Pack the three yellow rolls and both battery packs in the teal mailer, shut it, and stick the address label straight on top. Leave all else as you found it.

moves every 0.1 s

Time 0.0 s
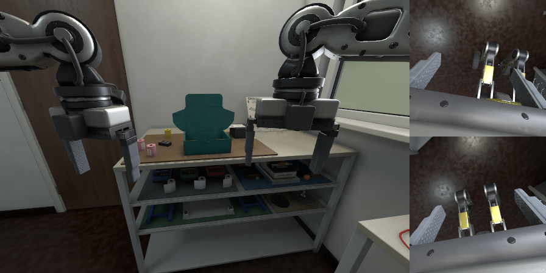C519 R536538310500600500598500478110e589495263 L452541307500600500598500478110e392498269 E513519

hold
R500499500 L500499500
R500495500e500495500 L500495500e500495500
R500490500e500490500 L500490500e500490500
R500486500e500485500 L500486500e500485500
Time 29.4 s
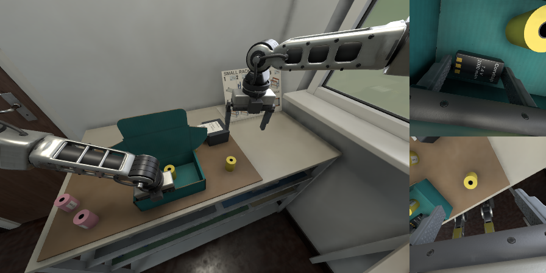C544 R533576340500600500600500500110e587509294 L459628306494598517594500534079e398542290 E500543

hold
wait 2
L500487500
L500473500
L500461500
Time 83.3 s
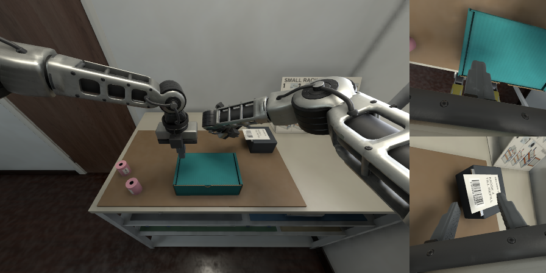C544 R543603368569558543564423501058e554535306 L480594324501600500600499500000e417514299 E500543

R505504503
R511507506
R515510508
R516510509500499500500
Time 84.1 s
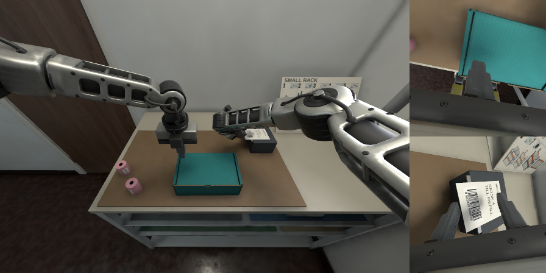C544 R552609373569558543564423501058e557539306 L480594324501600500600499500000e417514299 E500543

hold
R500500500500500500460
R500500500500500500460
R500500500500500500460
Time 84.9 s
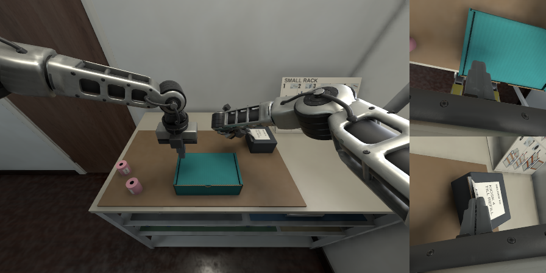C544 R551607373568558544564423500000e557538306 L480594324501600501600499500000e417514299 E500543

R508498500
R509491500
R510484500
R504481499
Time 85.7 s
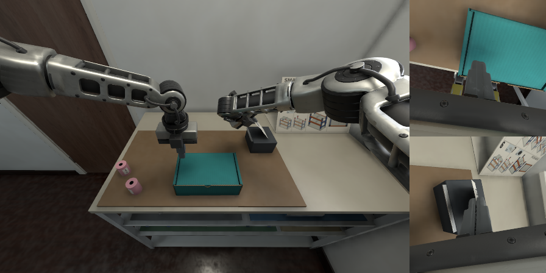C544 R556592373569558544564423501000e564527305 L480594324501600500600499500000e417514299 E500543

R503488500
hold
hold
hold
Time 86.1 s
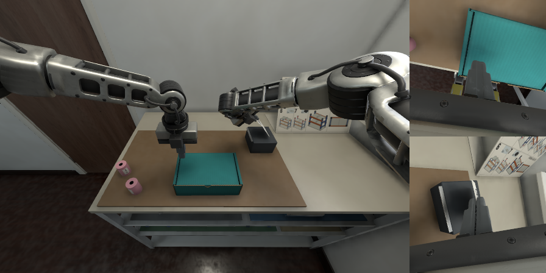C544 R556590373569558543564423501000e565525305 L480594324501600500600499500000e417514299 E500543

R495495491500505504500
R490490482501510509500
R488487477502515513500
R489488475502519515500
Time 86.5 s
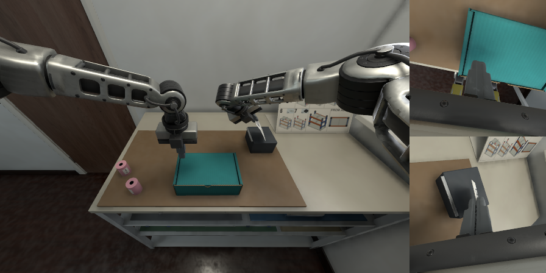C544 R552586365566568533574434487000e567522304 L480594324501600500600499500000e417514299 E500543

R489488476501520515500
R489488477500521515500
R490490478500521515500
R490491479500521514500
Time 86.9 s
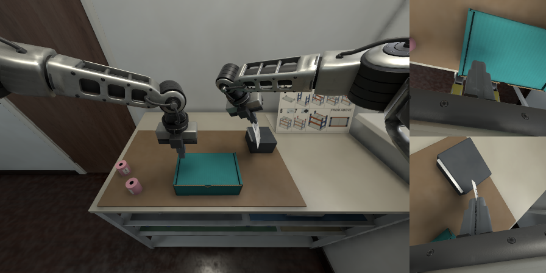C544 R547581355556582514579452462000e571520303 L480594324501600500600499500000e417514299 E500543

R490492481500522514500
R489494482500522513500
R489495483499522512500
R489496484499522512500
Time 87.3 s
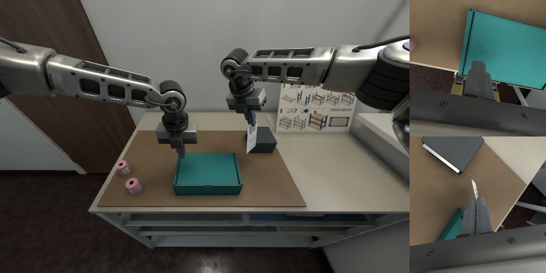C544 R542578347540591497570467436000e574520302 L480594324501600500600499500000e417514299 E500543

R489496485499523511500
R489497486498523510500
R488497487497524509500
R487498487496524508500
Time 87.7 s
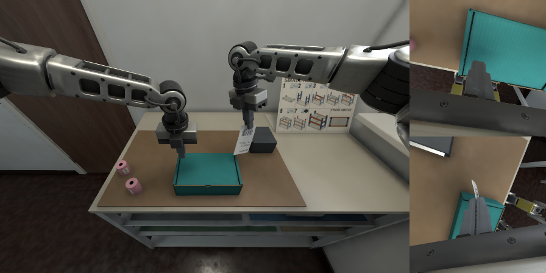C544 R537576341522596482547474416000e577521302 L480594324501600500600499500000e417514299 E500543

R487498486495524507500
R487497486494524506500
R486497487493523506500
R485497487492523505500
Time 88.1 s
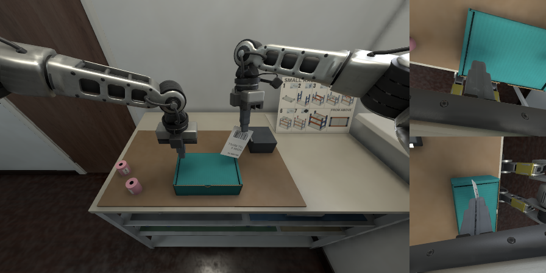C544 R531575335504595468517468407000e579524301 L480594324501600500600499500000e417514299 E500543

R484498487491523505500
R484499488490523505500
R484500489489523504500
R483501490488523504500
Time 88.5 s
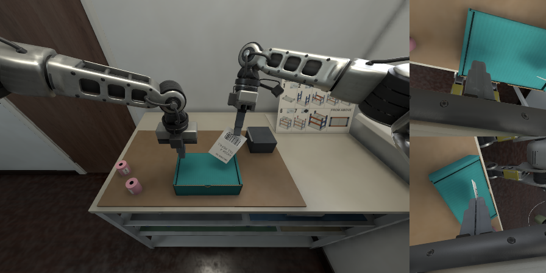C544 R523575330484588455487453413000e581527301 L480594324501600500600499500000e417514299 E500543

R483502490488522504500
R484503491488522504500
R483505492488522504500
R483507493488522504500
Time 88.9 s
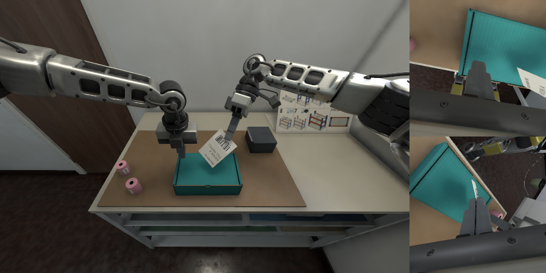C544 R516577326462577449463437432000e584532300 L480594324501600500600499500000e417514299 E500543

R483509494487521504500e509510496
R484511496487521503500e509511495
R484512497487522502500
R484513497486521502500
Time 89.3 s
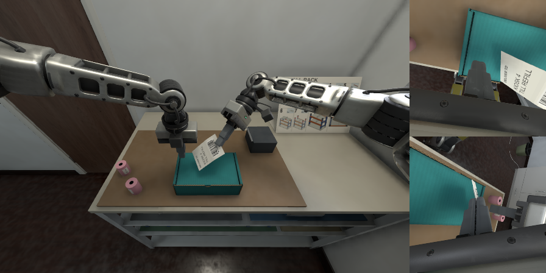C544 R509581324442565450448424461000e588538298 L480594324501600500600499500000e417514299 E500543

R484516498486521501500
R485517499486520500500
R488517499487518500500
R492517500489514500500
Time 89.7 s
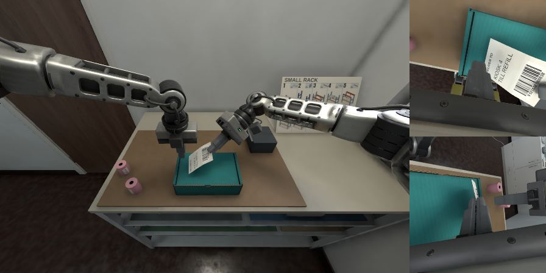C544 R503589323429555456441419494000e590544296 L480594324501600500600499500000e417514299 E500543

R500518500494508500500
R508519500498503500500
R512519500
R512518500 L501501500
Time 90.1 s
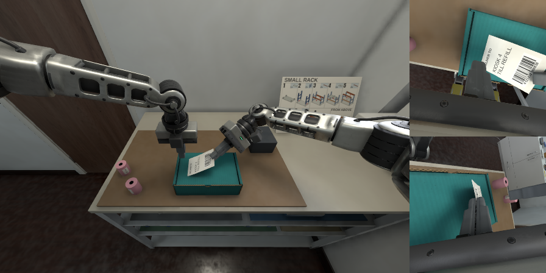C544 R506597323427553458441419500000e592549294 L480594324501600500600499500000e417514299 E500543

R510517500 L507506500
R509515500 L514512500
R508513500 L518516500
R507510500 L520517500
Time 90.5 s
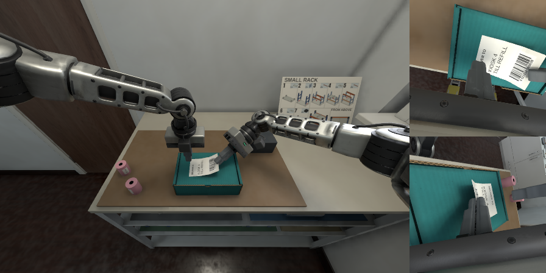C544 R510603323427553458441419500000e593552293 L486599324500600500600500500000e422517301 E500543

R504506500 L519515500
L516513500
L509508500
L503502500500500500500
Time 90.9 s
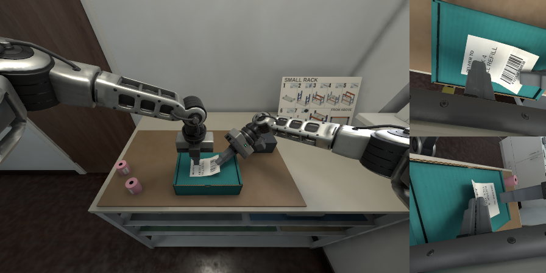C544 R510604323427553458441419500000e593553292 L492604324500600500600500500000e428520304 E500543

hold
hold
L500501500
L497507500
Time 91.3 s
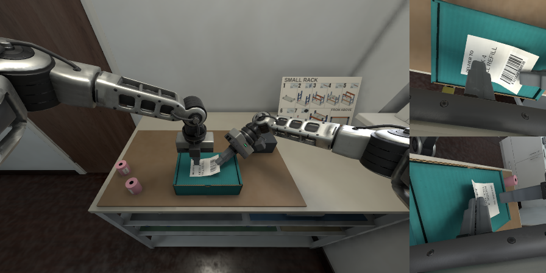C544 R510604323427553458441419500000e593553292 L492604324500600500600500500000e429520304 E500543

L495513500
L495513500
L497511500
L499511500
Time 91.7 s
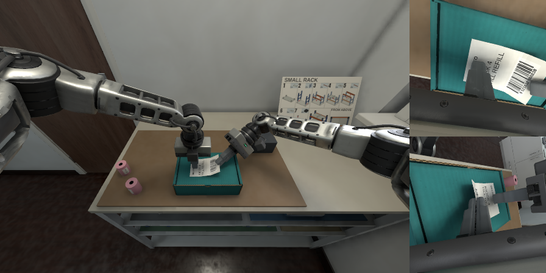C544 R510604323427553458441419500000e593553292 L490610324500600500600500500000e428523304 E500543

L500509500e503502501
L500505500
R500500500500500500514
hold
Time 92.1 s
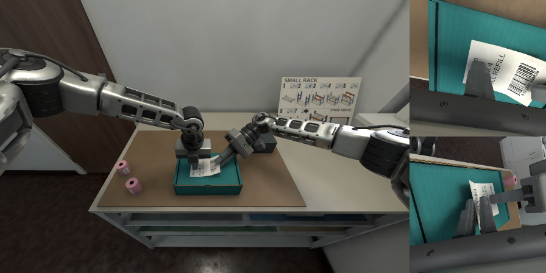C544 R510604324427553458441419500014e593553292 L490611324500600501600500500000e429524304 E500543

hold
hold
hold
hold
R507494500
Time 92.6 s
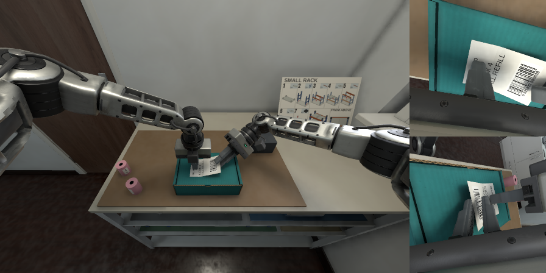C544 R510604323427553458441419500014e593553292 L490611324500600501600500500000e429524304 E500543

R515487501500500500504
R521484501
R524484500499500500515 L500503500
R532483501 L504497500
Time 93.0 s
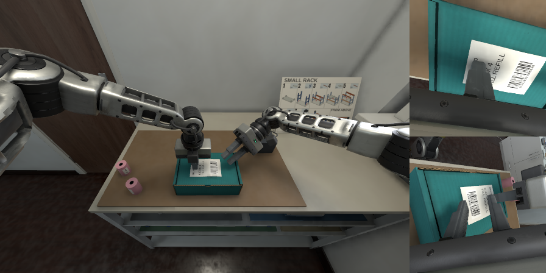C544 R519598323427553458441419500033e599549289 L490611324500600501600500500000e429524304 E500543

R539482501500500500507 L511492500
R535485500 L522491500
R525489499 L528496500
R512495500 L519504500
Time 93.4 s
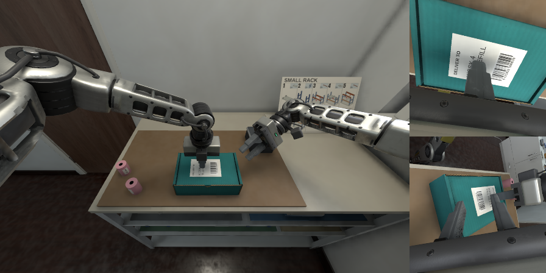C544 R533591323426553458441419500040e606546284 L498608324500600500600500500000e435524305 E500543

L506509500
L500509500
R500500500 L499506500
L500504500
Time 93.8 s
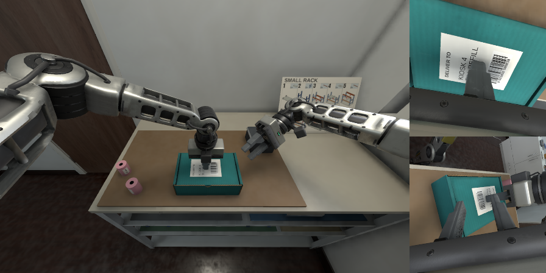C544 R534591324427553458441419500040e606545284 L500611324500600500600500500000e437525306 E500543

L500503500
L504497500
L510491500
L520491501
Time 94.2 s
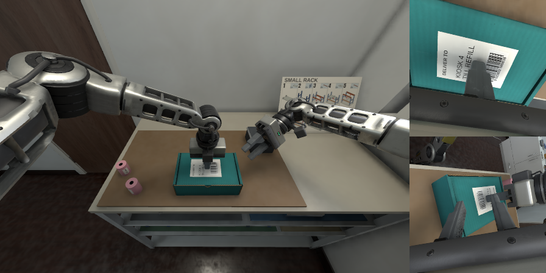C544 R534591323427553458441419500040e606545284 L502609324500600500600500500000e439525306 E500543

L526496500
L518504499
L506509500
L500509501
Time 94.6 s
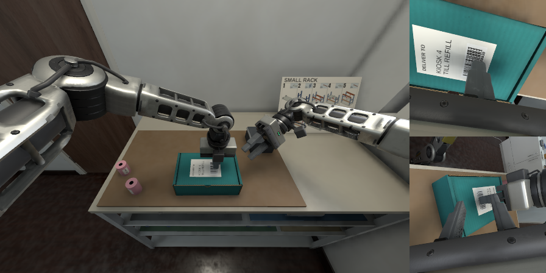C544 R534591323427553458441419500040e606545284 L509610324500600500600500500000e445527306 E500543

L500506500
L500504500
L500502500
L498494500
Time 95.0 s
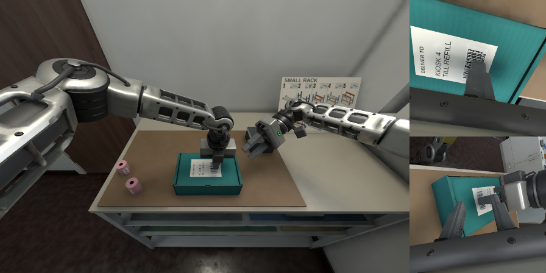C544 R534591324427553458441419500040e606545284 L510611324500600501600500500000e446527306 E500543

L494485499499500500510
L480479499500500500509e480482498
L466480498500500500518e468480496
L457482498e460482493
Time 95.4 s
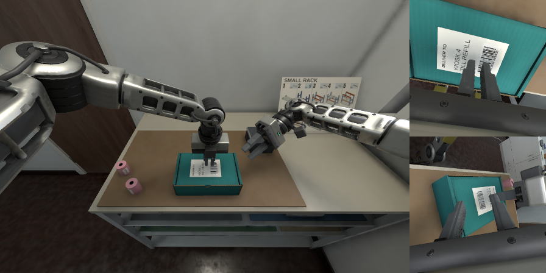C544 R534591324427553458441419500040e606545284 L501604324500600500600500500018e437521305 E500543

L453484497500500500509
L452484497
L452485497500500501509
L453485498
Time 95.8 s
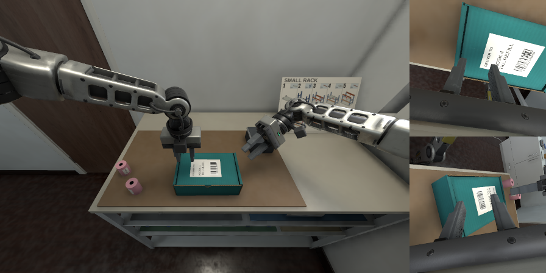C544 R534591323427553458441419500040e606545284 L480596323500600501600500500036e417515299 E500543

L456486498499500500504
L464489498
L475492498
L488496499e492495493
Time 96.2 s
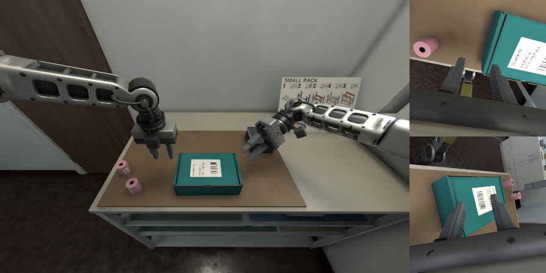C544 R534591323427553458441419500040e606545284 L464591322501600500600499500040e403514291 E500543

L497499500
L500500500
hold
hold
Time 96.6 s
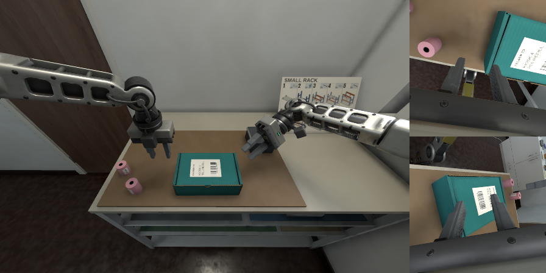C544 R534591323427553458441419500040e606545284 L463591322500600500600500500040e402513290 E500543

hold
hold
hold
hold
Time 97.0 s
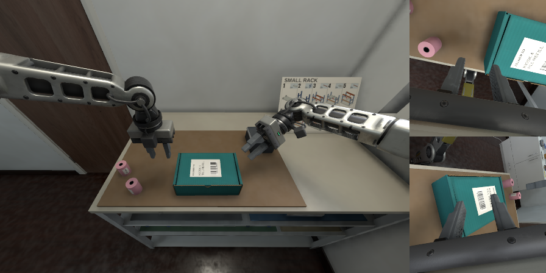C544 R534591323427553458441419500040e606545284 L463591322500600500600500500040e402513290 E500543

hold
hold
hold
hold
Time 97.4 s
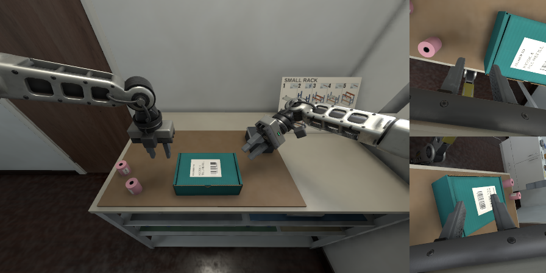C544 R534591323427553458441419500040e606545284 L463591322500600500600500500040e402513290 E500543

done
